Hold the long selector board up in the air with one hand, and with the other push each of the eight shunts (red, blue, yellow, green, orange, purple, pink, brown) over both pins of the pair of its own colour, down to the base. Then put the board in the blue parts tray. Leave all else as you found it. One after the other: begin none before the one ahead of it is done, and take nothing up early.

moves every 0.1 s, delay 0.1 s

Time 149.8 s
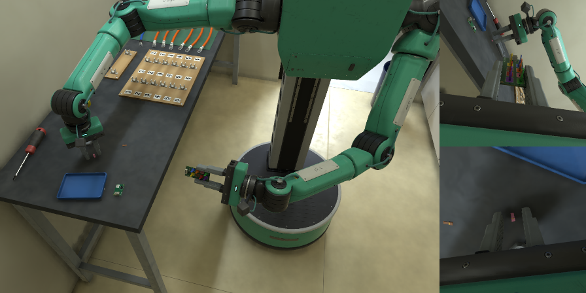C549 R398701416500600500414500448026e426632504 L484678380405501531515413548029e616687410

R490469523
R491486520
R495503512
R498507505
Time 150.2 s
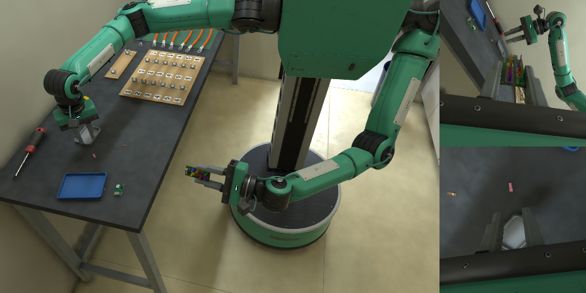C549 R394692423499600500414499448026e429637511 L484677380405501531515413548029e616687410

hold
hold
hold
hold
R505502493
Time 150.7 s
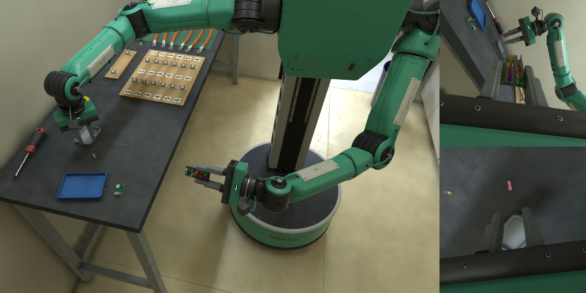C549 R394694424499600500414499448026e429638511 L484677380405501531515413548029e616687410

R510506485499501500500
R512513481
R511519481500501500500
R507519488
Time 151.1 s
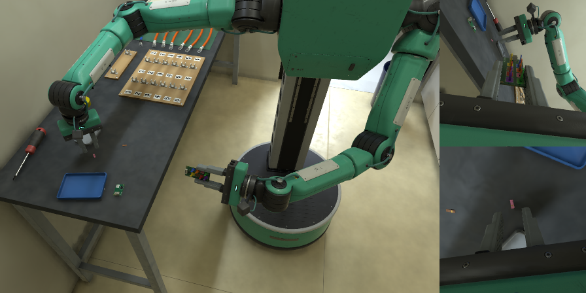C549 R397699418499600500414499449026e427635507 L484677380405501531515413548029e616687410

R504514495500500499500
R502506500
hold
R502499501
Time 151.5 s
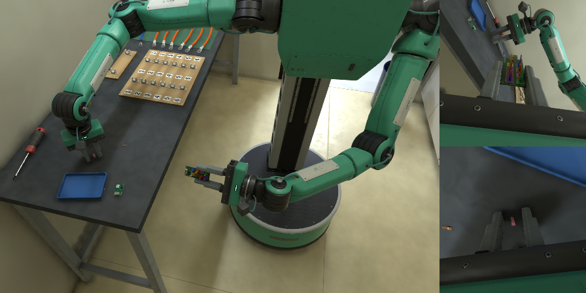C549 R398704415500600500414500450026e426632503 L484677380405501531515413548029e616687410

hold
R501499501500500500490
R501500502
R502502502
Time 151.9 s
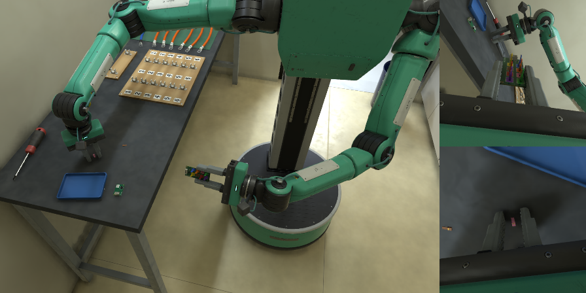C549 R398704415500600500414500450016e426632503 L484677380405501531515413548029e616687410

R502504502
R502504502
R501504501
R501498501
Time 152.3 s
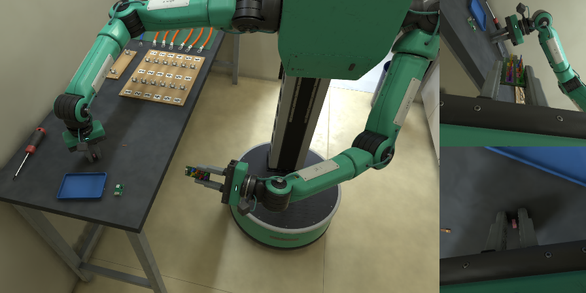C549 R399706415500600500414500449016e426632503 L484677380405501531515413548029e616687410

hold
hold
hold
hold
hold
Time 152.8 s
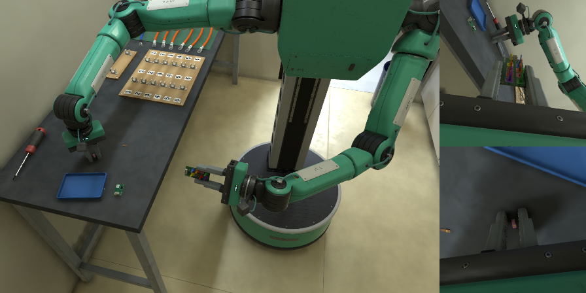C549 R398706415500600500414500449016e426632503 L484677380405501531515413548029e616687410

R502500501
R502502501
R501498501
hold
hold
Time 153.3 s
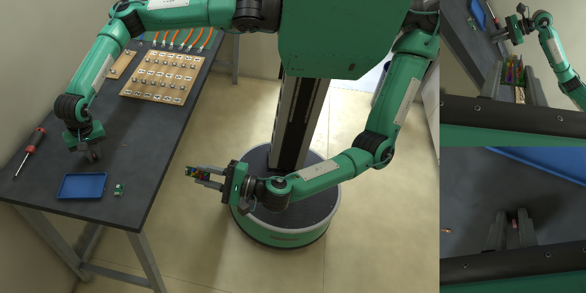C549 R398706415500600500414500450016e426632503 L484677380405501531515413548029e616687410

hold
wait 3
R502499501
R502499501500500501490
hold
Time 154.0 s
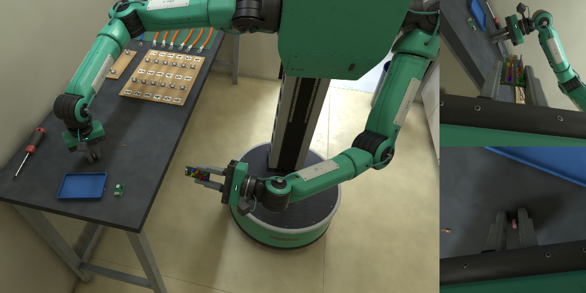C549 R399706415500600500414500449016e426632503 L484677380405501531515413548029e616687410

R501499501
hold
hold
hold
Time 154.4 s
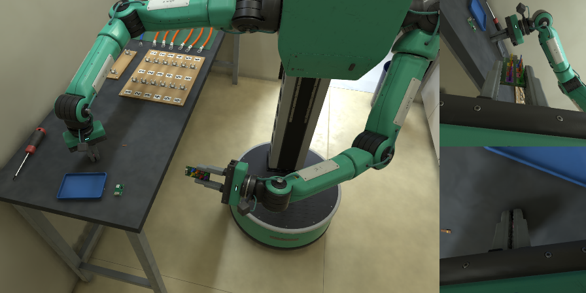C549 R399706415500600500414500449004e426632503 L484677380405501531515413548029e616687410

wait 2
R504489499
R508477495499501500500
R519466487496504501500
R531460479492507501500
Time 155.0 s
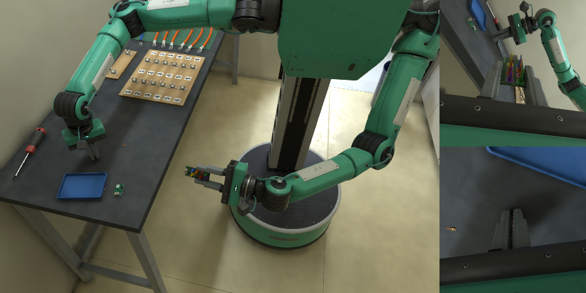C549 R400702414500600500413500450004e426632503 L484678380405501531515413548029e616687410

R538461474488510502500
R542466471486512502500
R544471470484513502500
R546473469483514501500
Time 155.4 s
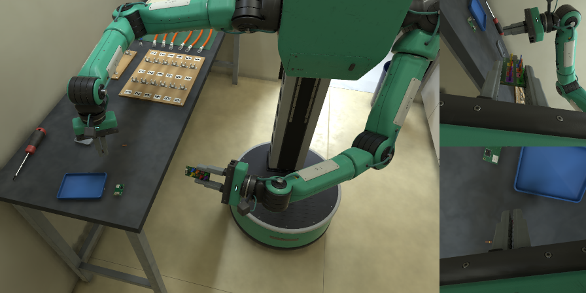C549 R415686403496599484407490463004e427636505 L484677380405501531515413548029e616687410

R547475470484515499500e497495493
R548477470485515498500e494487487
R549479470486515497500e491475481
R550481471488515495500
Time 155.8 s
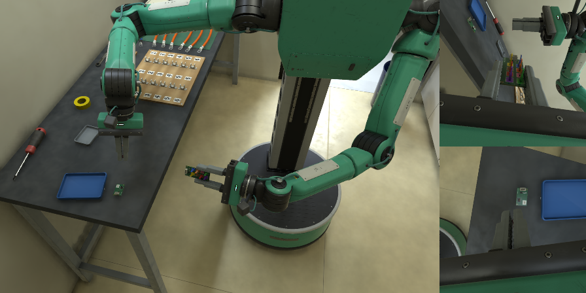C549 R435676390490592463402484488004e426634502 L484677380405501531515413548029e616687410

R552484472491515494500
R552486474493515494500
R552488476495514494500e504415442
R555492479497513494500e513430436
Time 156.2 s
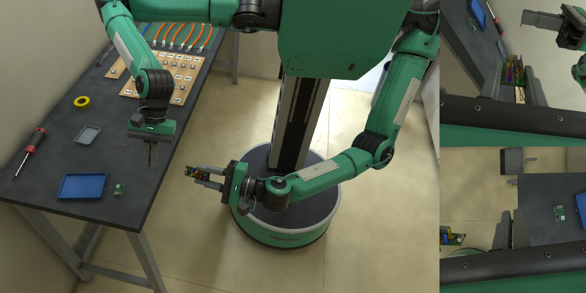C549 R457669377486587453401491513004e422608485 L484677380405501531515413548029e616687410

R557499483498511494500
R555503488499509495500
R544506495500505497500
R529506500
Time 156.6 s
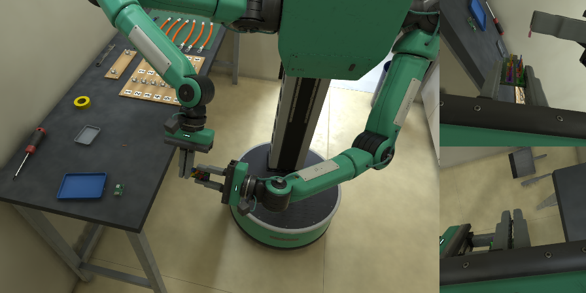C549 R480668370485587453405500530004e430583458 L484677380405501531515413548029e616687410

R514504502
hold
R501499501
hold
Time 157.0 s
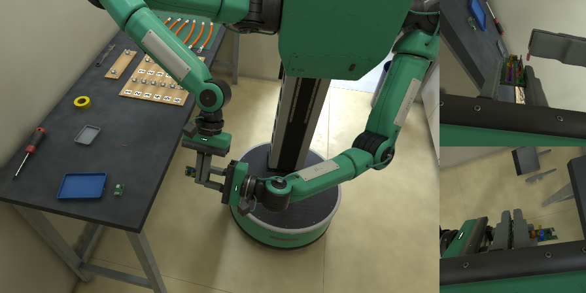C549 R488671370485587453405500531004e433580450 L484677380405501531515413548029e616687410

R501499501
R497501504
R493502507499500500500
R495503508
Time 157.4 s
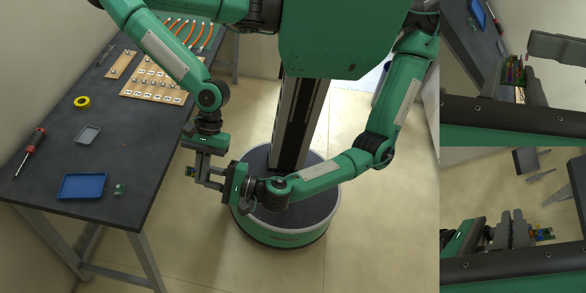C549 R487671370485587453405501531004e433581451 L484677380405501531515413548029e616687410

R498502507
R501502506
R503502505
R503501504
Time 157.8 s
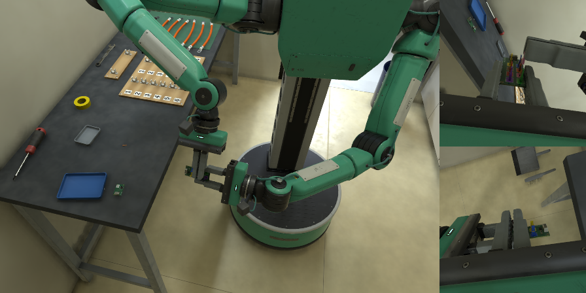C549 R486672373485587452405501531004e431583454 L484677380405501531515413548029e616687410

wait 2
R501499501
hold
R501500503
R502501504
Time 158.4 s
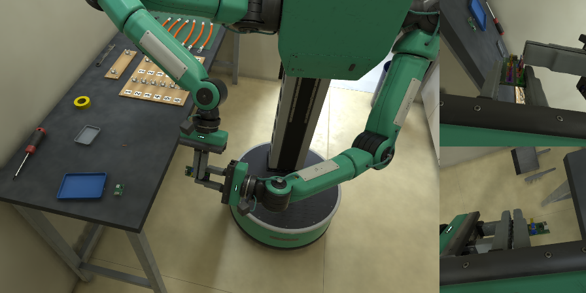C549 R486673374485587452405501531004e431584454 L484677380405501531515413548029e616687410

R502501505
R502501505
hold
hold
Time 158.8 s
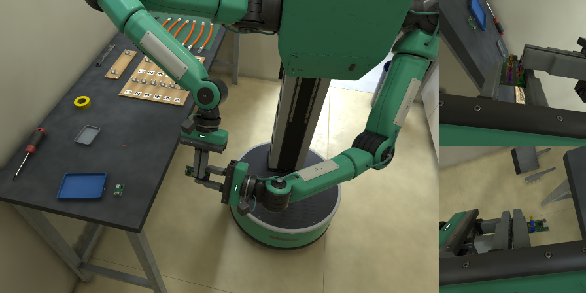C549 R486674375485587452405501531004e430584455 L484678380405501531515413548029e616687410

R502500502501500500500
hold
hold
R501499501
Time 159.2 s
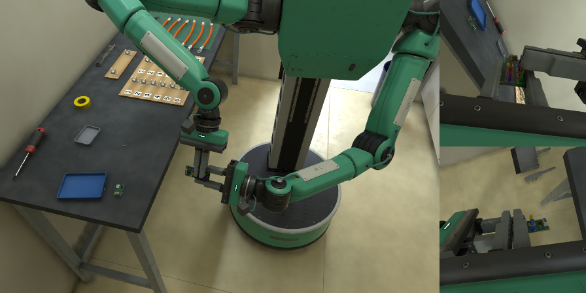C549 R486674375485587453405501531004e430584455 L484678380405501531515413548029e616687410

R501498501500500500509
hold
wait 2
R501499501
R500497497
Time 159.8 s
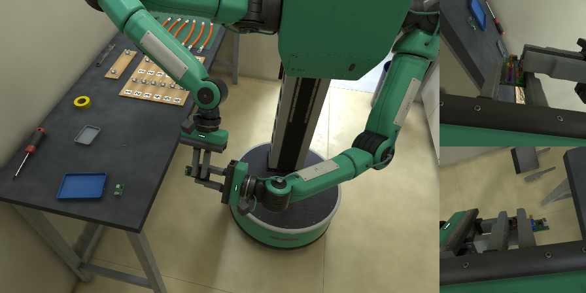C549 R486674375485587452405501531013e430584455 L484677380405501531515413548029e616687410

R499494494
R499495494
R500498497500500500487
R501501499
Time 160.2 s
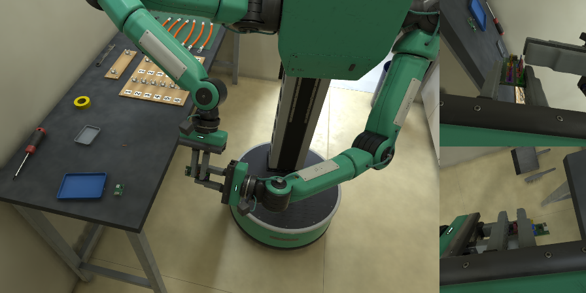C549 R486672373485587453405501531013e431583454 L484677380405501531515413548029e616687410

R501501500
R501501502
R501501503
R502501505
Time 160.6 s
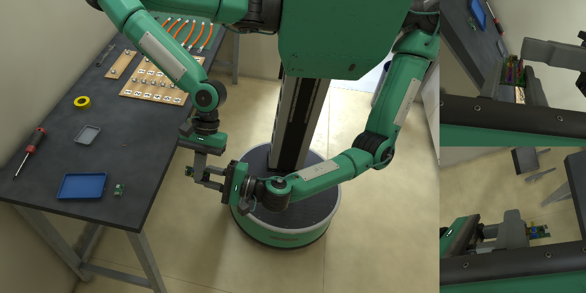C549 R486673373486587453405501531000e431583454 L484677380405501531515413548029e616687410

R503502506
R503503507
R503503507
hold
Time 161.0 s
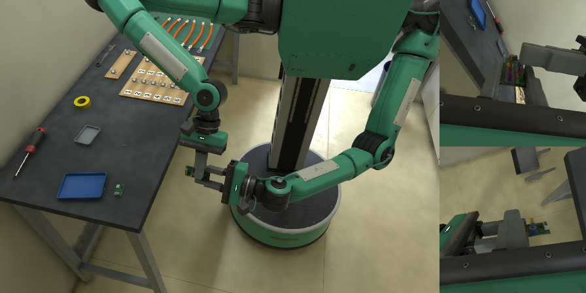C549 R486674374485587452405501531000e430584454 L484678381405501531515413548029e616687410

hold
hold
R500498497
R496494492
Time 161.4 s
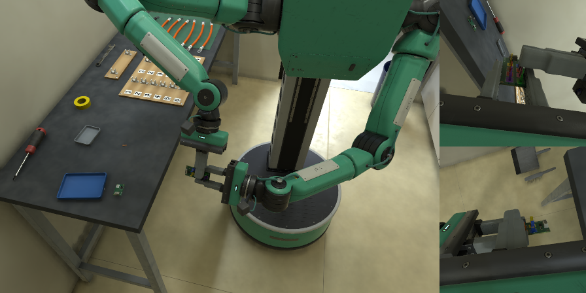C549 R486675375485587452405501531000e430585454 L484678381405501531515413548029e616688410

R488492492
R479492497
R468494503
R461496509500499501526
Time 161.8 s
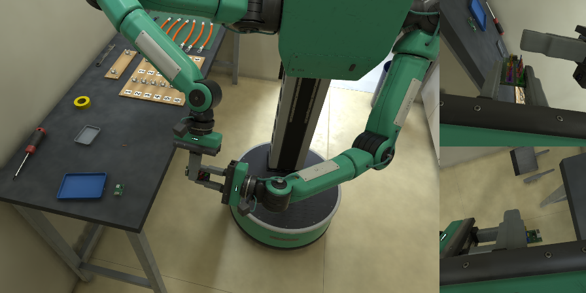C549 R481672372485587453405501531000e429585458 L484677380405501531515413548029e616687410

R461498514501491503500
R465500518501482504500
R469503521501477505500
R472506524503474507500e502588556
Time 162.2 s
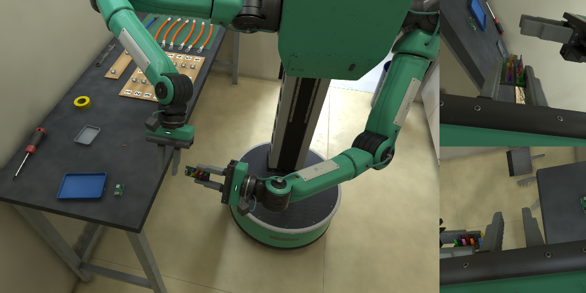C549 R464672377489587452402498518026e422602481 L484677380405501531515413548029e616687410

R473508528504471509500e512574546
R473510532506468511500
R472511535508464513500
R472512536511461514500
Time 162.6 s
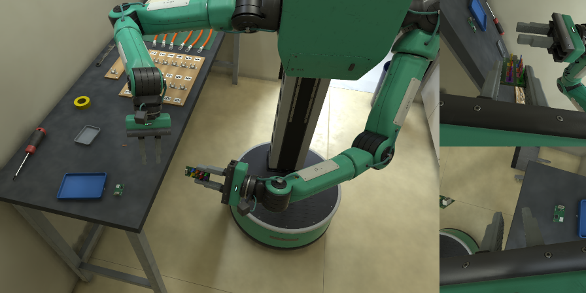C549 R452675388500589454404487475026e426635502 L484677380405501531515413548029e616687410

R473513536513461514500 L501499501
R474514537514461514500
R475515537515461513500
R475518538515460511500
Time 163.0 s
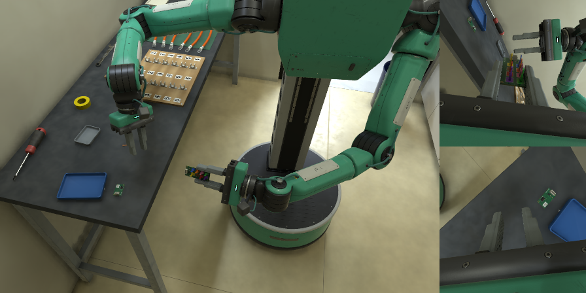C549 R440681403504596472438480424026e430641511 L484678380405501531515413548029e616687410

R474521540515459509500
R475527541513461507500
R475534542510463505500e509506518
R481535534507473503500e511515515
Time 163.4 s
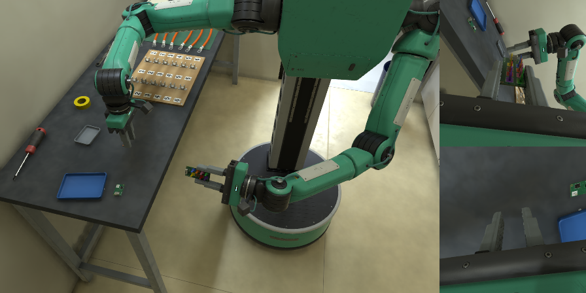C549 R429691420502600493494493400026e432641517 L484677380405501531515413548029e616687410

R490528519504487502500e508515507
R497516507 L501499501
R500506502
hold
